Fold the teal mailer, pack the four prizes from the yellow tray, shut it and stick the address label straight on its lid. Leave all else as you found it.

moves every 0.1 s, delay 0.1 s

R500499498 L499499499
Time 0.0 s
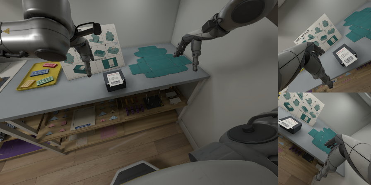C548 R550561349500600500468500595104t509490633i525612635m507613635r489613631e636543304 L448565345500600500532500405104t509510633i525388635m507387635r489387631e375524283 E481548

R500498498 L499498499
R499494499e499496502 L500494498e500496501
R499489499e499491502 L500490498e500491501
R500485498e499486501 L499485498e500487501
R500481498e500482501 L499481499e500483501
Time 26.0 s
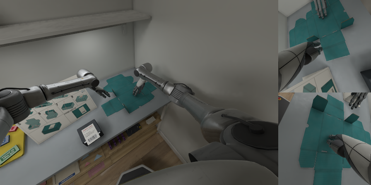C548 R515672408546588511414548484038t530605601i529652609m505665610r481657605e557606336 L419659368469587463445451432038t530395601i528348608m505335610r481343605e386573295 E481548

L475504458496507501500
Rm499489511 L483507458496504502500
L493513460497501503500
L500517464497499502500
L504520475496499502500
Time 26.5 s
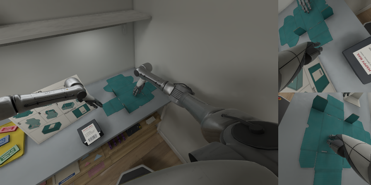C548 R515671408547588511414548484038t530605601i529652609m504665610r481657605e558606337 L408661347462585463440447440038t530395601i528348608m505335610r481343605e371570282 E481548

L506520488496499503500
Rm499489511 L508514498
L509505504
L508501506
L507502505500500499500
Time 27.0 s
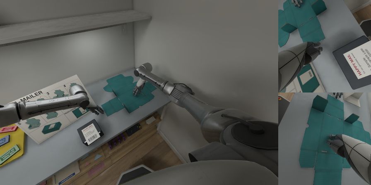C548 R515671408547588511414548484038t530605601i529652609m504665610r481657605e557606337 L411669341460582459443443441038t530395601i528348608m505335611r481343605e372575282 E481548

L503507501504500495500m500499499
Rm499490511 L498512497509500491500
L496514495511500489500
L496515495512501488500m500494494e484511473
L497513496512501488500m501493493
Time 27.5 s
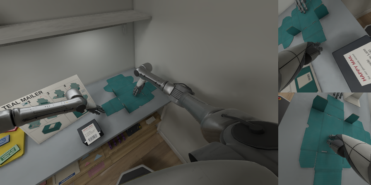C548 R515671409547588511414548484038t530605601i529652609m504665611r481657605e558606337 L412673341472592471436460434035t530395601i528348608m504340616r481343605e366580272 E481548

Rm500492508 L499511498512500488500m501492492
L501507500511500489500m501492491
L503502502510500490500m501491490
L506495504508501492500
L510491506506501495500m501490489
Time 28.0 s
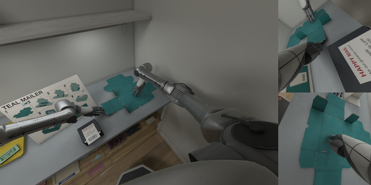C548 R516671409547588511414548484038t530605601i529652609m505665611r481657605e558606337 L411678340490599488432485429035t530395601i528348608m504340616r481343605e361584261 E481548

L514487509i501497495m501490489
L516484511500500500500i501497495m502490488
Rm500492508 L520483515497501503500i501498496m502490487
L522484517494501506500i501503502m501490486
Rm500492507 L524487517492501508500i501501499m501491487
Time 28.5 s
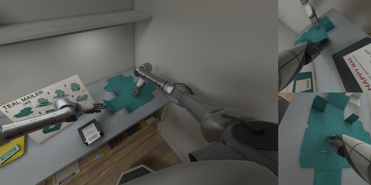C548 R516671409547588511414548484038t530605601i529652609m504665611r481657605e558606338 L418670346494600493431490428041t530395601i529343602m505334611r481343605e363582265 E481548

L524491517492500509500i500504502
L525493518493500508500i500500499m501494491
Rm499490509 L521495515494500506500i500499498m500495491
Rm499490510 L504499502i500499499m499496493
Rm499491509 L485501489499501502500m499498496e493493494
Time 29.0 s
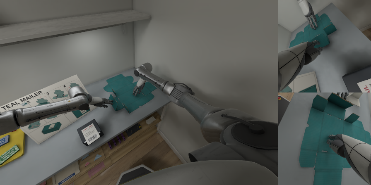C548 R515671408547588511414548484038t530605601i529652609m505666609r481657605e557606337 L428666352483597482433475430043t530395601i529346605m506328601r481343605e370581277 E481548

Rm499492509 L475505482498501502500m499499497
L475507483496500503500m500500498
L478510484495500505500m500500498
Rm500491510 L482510487494500505500m500500498
Rm499489511 L489507492496500504500m500501502
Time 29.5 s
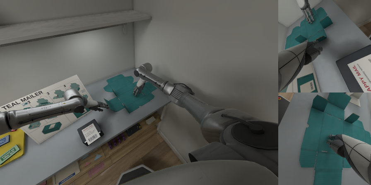C548 R516672409547588511414548484038t530605601i529652609m505666609r481657605e558606337 L417669344478595477434468432042t530395601i529345604m505330605r481343605e366578273 E481548

Lm500502502
hold
Rm499489511 Lm500502502
Rm499489512 Lm500502502
hold
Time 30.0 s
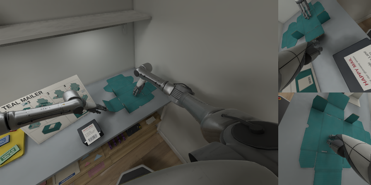C548 R515672408547588511414548484038t530605601i529652609m505665610r481657605e557606337 L414671342475593474435464433040t530395601i529345604m505333608r481343605e366578273 E481548

Rm499490511 L501500501
hold
Rm499491509 L501500501
Rm499489510
Rm499490510
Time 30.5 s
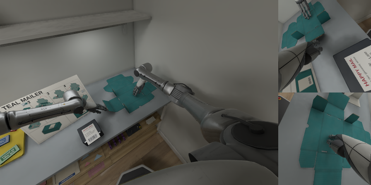C548 R515671408547588511414548484038t530605601i529652609m505665611r481657605e557606337 L414671342475593474435464433039t530395601i529345604m505334610r481343605e366578273 E481548

Rm499490510
L506501504498500501500
L515503512495500504500
L520503516494500506500
L518502514496500505500
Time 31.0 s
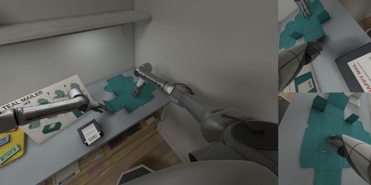C548 R515671409547588511414548484038t530605601i529652609m505665610r481657605e558606337 L419672346470590469437457435039t530395601i529345604m505334610r481343605e373579280 E481548

Rm500490509 L514502510i499500500
L511502507
Rm499490510 L507503504503500497500i499500501
Rm499489511 L501507500508500492500m500500501
Rm499490510 L498510497512500488500
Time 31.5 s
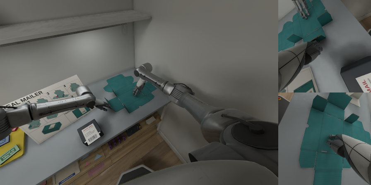C548 R515672408547588511414548484038t530605601i529652609m505666610r481657605e557606337 L424673349471591470437459435039t530395601i528345605m505335611r481343605e376581284 E481548

Rm499490511 L499508497514500487500m500499499
Rm499489511 L501505500514500487500i501500499
Rm499490511 L505503503514500486500m500499498e489513477
L510500507514500487500
L515498510513500487500i500499500m500495495
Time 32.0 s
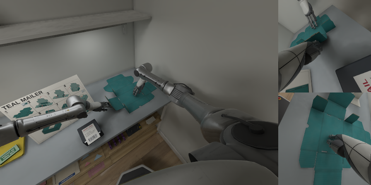C548 R515671409547588511414548484038t530605601i529652609m504665611r481657605e558606337 L425677350494600494431492428036t530395601i529347606m505339615r481343605e368588270 E481548

Rm500491509 L520497514511500489500i500499500m501493493
L523497516509500491500i500499500m501494493
Rm500492508 L526498518507501494500i500500499
Rm500491509 L526500519504501497500i500499498m501496495
L526502518
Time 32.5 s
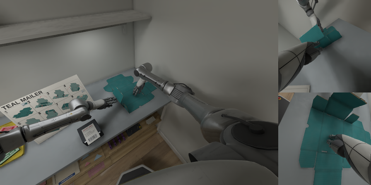C548 R515671409547588511414548484038t530605601i529652609m505666610r481657605e558606337 L437675359511599511431515429039t530395601i529346606m504333609r481343605e370596267 E481548

L525503517499500502500i500498497m501499498
L523503516497500504500m501499498
Rm499491509 L519504513495500505500m501500500
L503501502495500505500
L479492485496500505500m501501501
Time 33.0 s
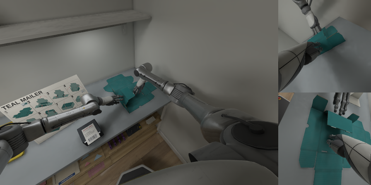C548 R515671408547588511414548484038t530605601i529652609m505666610r481657605e557606337 L447677366506600505430507429040t530395601i528348608m505331606r481343605e381599277 E481548

L462485472495500505500m500503503
L458481469492500508500m500503503
Rm499490510 L464475474489500510500m500502502
L472467480487500512500m499501501e485455507
L479458486486500512500
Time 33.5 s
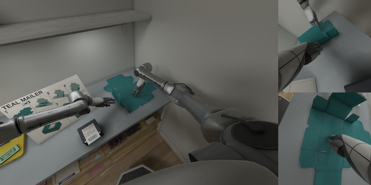C548 R516671409547588511414548484038t530605601i529652609m504666610r481657605e558606337 L430667353493599493431490429038t530395601i528348608m505334609r481343605e369588272 E481548

L485451491486500512500
L492459494489500509500
L497479497494500505500
L499494499
hold
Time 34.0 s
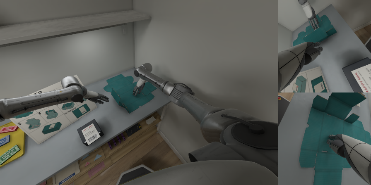C548 R515672408547588511414548484038t530605601i529652609m505666610r481657605e557606337 L423650349477595477434468432038t530395601i528348608m504335610r481343605e366569277 E481548

hold
L512483506497497502500
L524466511494494505500
L531459514492492506500
L532463516492492506500e530476535
